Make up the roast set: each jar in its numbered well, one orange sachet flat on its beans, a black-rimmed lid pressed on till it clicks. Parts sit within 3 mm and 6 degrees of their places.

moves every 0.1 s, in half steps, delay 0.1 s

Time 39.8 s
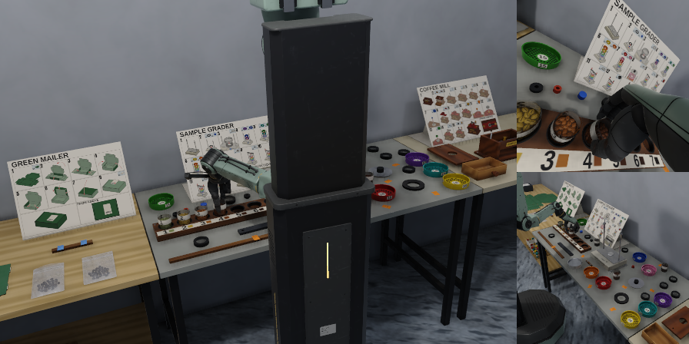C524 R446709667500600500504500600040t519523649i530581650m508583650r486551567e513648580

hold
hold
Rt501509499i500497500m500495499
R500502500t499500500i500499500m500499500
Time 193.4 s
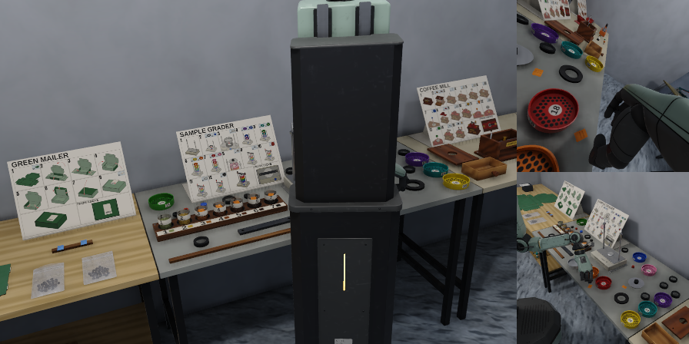C524 R608707666503600501600497508023t522527629i522586631m508552589r486548580e548665578

R499500502498536499500
R497500501499534502500
R499500502499534502500
R498500503500534500500
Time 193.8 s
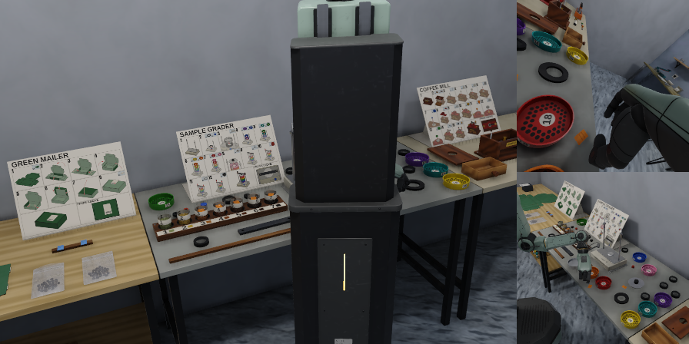C524 R608707666503600500598497481023t522527629i522586631m508552589r486548580e550664586

R497502505500534500500
R496502507497534501500
R494502510497532501500
R491504511499526502500
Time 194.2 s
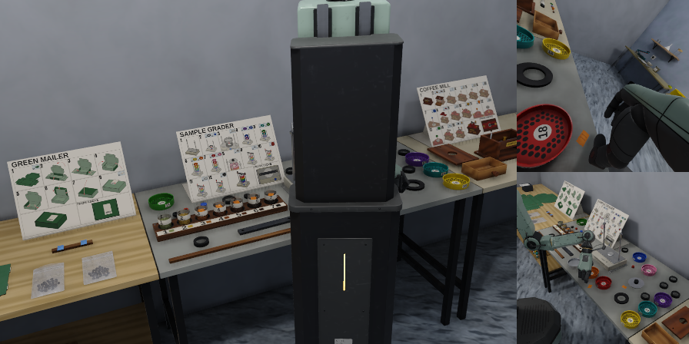C524 R607707668503600499588496453023t522527629i522586631m508552589r486548580e553661597

R492504509500518500500
R496502507500512500500
R497500505499506502500
R499500502499502502500
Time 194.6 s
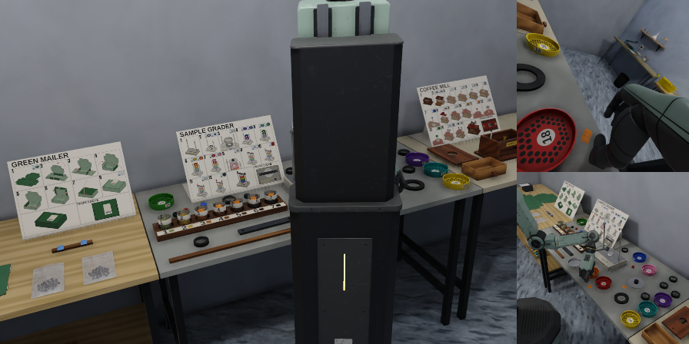C524 R605708670503600498583497444023t522527629i522586631m508552589r486548580e554659602

hold
hold
R502516501
R505534503
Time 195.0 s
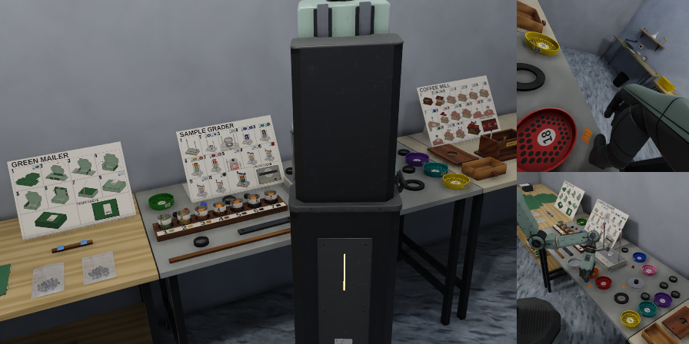C524 R605708670503600498583497444023t522527629i522586631m508552589r486548580e554659602

R507540504
R507538504
R505536503
R502534501
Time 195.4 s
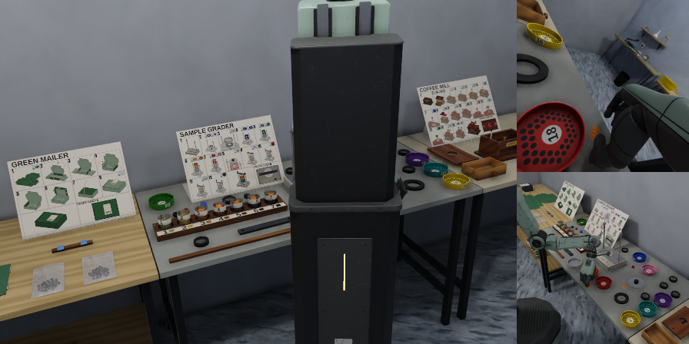C524 R607717670502600498583497444023t522527629i522586631m508552589r486548580e554659602

R500530500
R500526500
R500520500
R500514500
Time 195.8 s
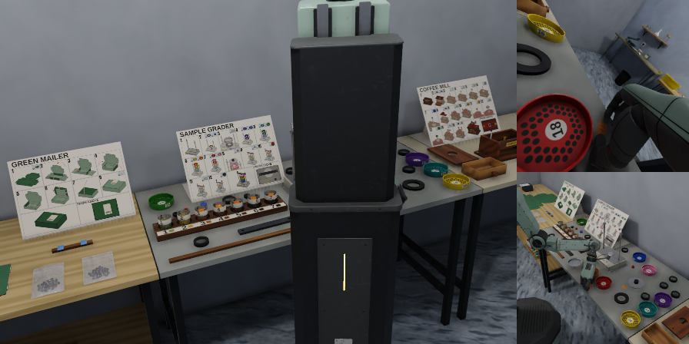C524 R607724671502600498583497444023t522527629i522586631m508552589r486548580e555659603

R500508500
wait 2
Rt500503500i500497500
R499506497500500500500t500505500i501493500
Ri500495500
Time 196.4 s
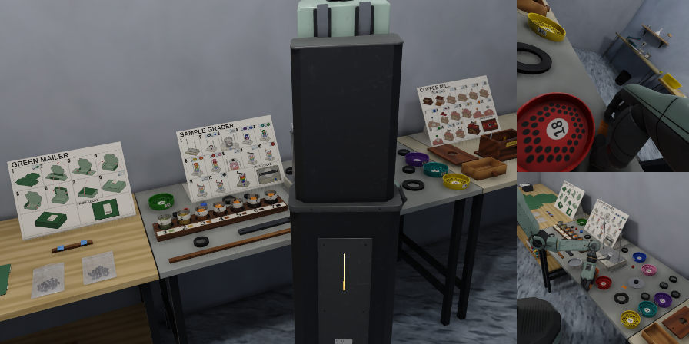C524 R607725671503600498583497444023t522527628i522586630m508552589r486548580e555659603

Ri500495501
Ri500496501
Rt500502501
Rt500503500i500497500
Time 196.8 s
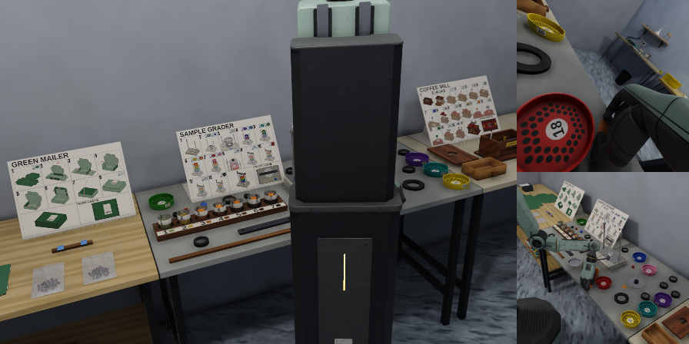C524 R607725671503600499583497444014t522532628i523578630m508552589r486548580e555659603

Rt500504500
Rt500499500
Rt500501500i500497500m500500498r500500498
Rt501502499i501496499m500499496r500500496
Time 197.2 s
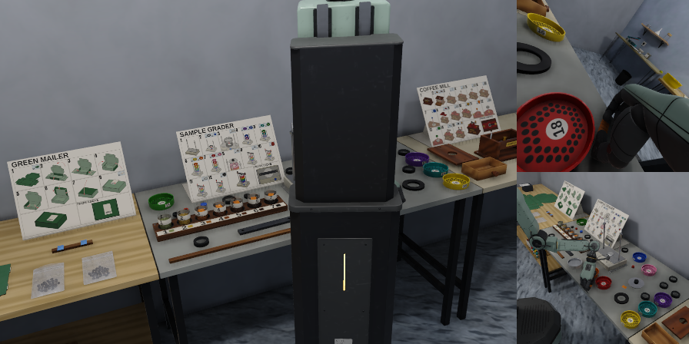C524 R607725671503600499583497444012t522534628i523577630m508552589r486548580e555659603

hold
Rt500503499m500500496r500500496
R500504500i500496499m500500496r500500497
Rm500500496r500500497
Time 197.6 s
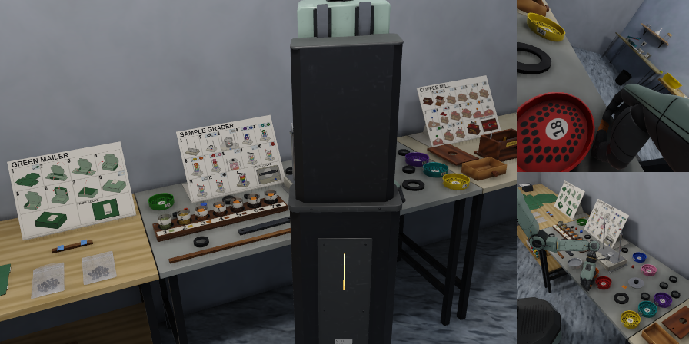C524 R607725671503600499583497444010t522535628i524576630m508552584r486548575e555659603

Rm500500496r500501497
hold
R500500500t500501499i500497499m500501498r500501498
R500490500i500497500m500501500
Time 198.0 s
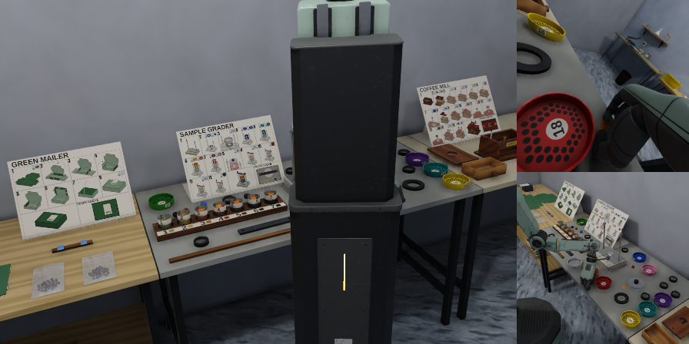C524 R607725671503600499583497444010t522535628i524576630m508552580r486549571e555659603

R497476498500498500500t500499500i500498500m500501502r500500501
R489462498500494500500m500500503r500500503
R473452498498486499500m500500503r500500503
R453448497498476499500m500499503r500500503
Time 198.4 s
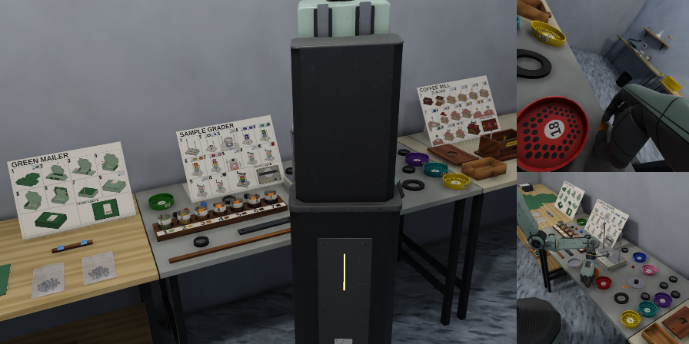C524 R605718670503600499585497447011t522534628i524575631m508553582r486550573e554659601

R435448495498468499500m500500503
R424450493498464499500r500499502
R417452494498462499500m500500502
R415456493498462499500r500500502
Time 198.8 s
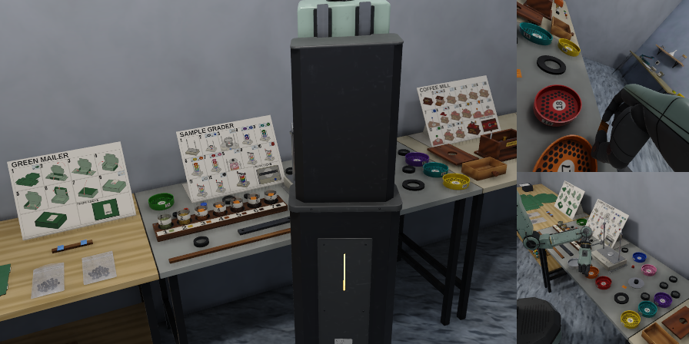C524 R590706669505600499595495469011t522534628i524575631m508553585r486549575e548663592

R415460493500464500500i500500499
R413464493500464500500r500500501
R410468494498464499500
R408470493498462499500
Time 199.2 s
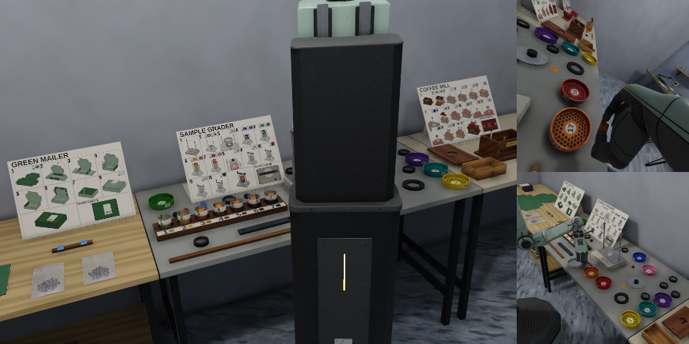C524 R571698668506600500600494497011t522534628i524576630m508552586r486549577e544664582

R406474492500462500500m500500501
R405480491500464500500
R402484491500464500500
R402488491499462502500
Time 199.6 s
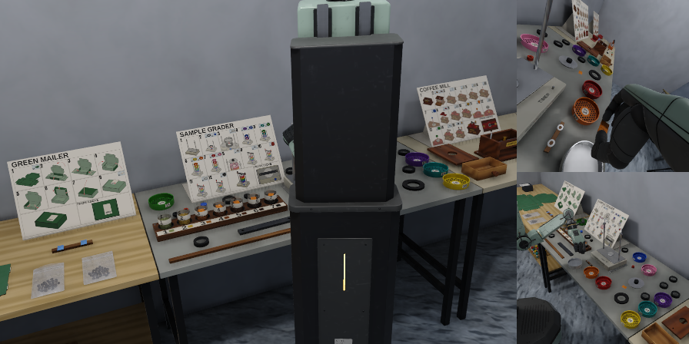C524 R548692666508600502596491528011t522534628i524576630m508552587r486549577e542665575

R402492491499462502500
R399496492500464500500
R398500491500464500500
R398502491501462503500
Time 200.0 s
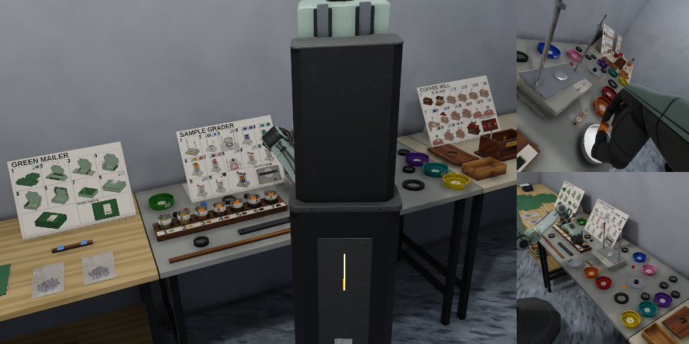C524 R529690664509600504586490551011t522534628i524576630m508552587r486549577e542665573

R396504490501462503500
R396506490500462500500
R395510492500462500500
R395510492501462503500
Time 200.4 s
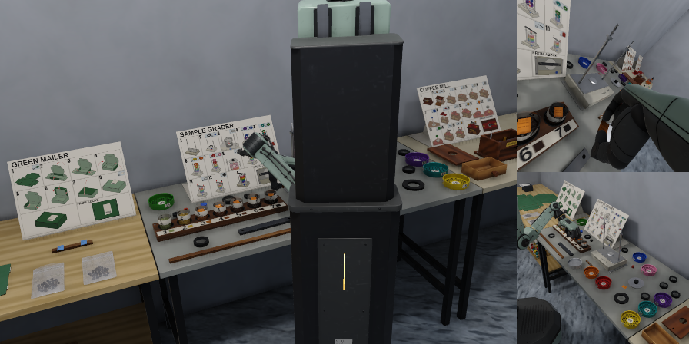C524 R506691662508599507568489573011t522534628i524576630m508552587r486549577e540665573

R393510491501462503500
R393512491501464503500
R395514492501462503500
R395512492502462501500
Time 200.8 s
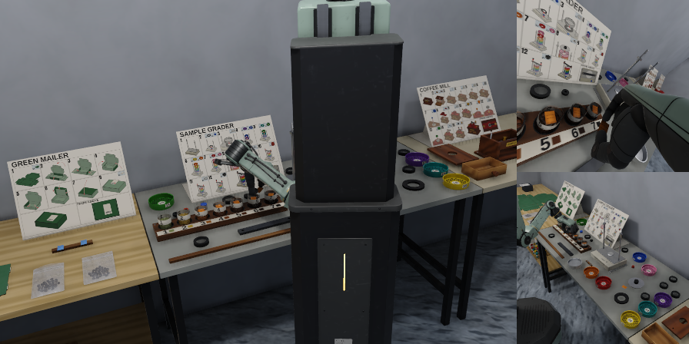C524 R483694660506599510545489589011t522534628i524576630m508552587r486549577e536665575

R396512490502462501500
R398512491501462503500
R400514490499462502500
R398514491501462503500
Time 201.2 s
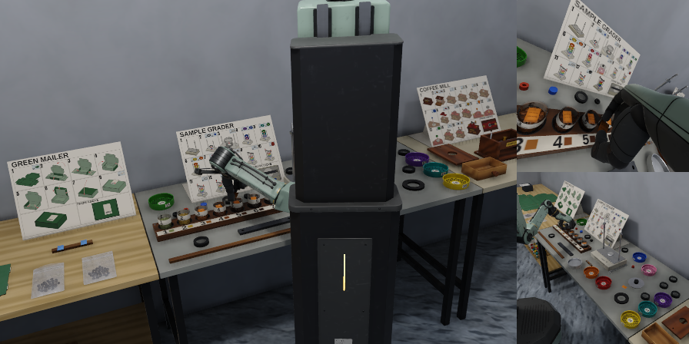C524 R460696658503599512518488598011t522534628i524576630m508552587r486549577e529664577

R399514492501464503500
R400514490501464503500
R400516490502462504500
R402520491502462504500
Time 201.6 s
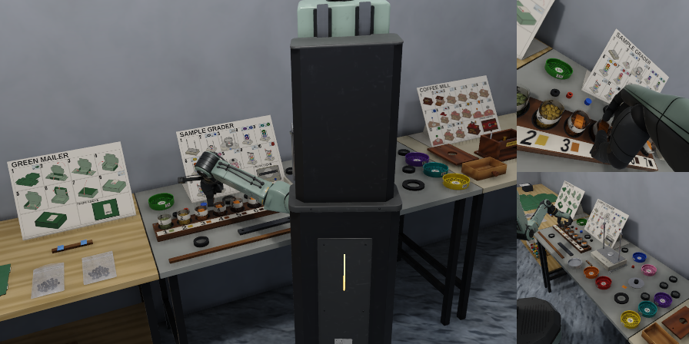C524 R438700656500599513491487599011t522534628i524576630m508552587r486549577e521662580

R409522491501464503500
R420522493502468504500
R435520495502474504500
R454514495501480503500
